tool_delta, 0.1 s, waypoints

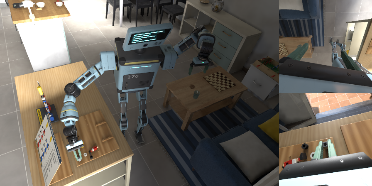R -328 1362 667, 35 69 -64, -88 0 -48, 15. L 491 890 1130, 0 100 0, -97 0 -25, 110. Base. Camera 1403, 5 71 70, 100 -8 0

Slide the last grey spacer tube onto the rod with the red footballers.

R521494449501500499485 L500500500500500500500 B499500500
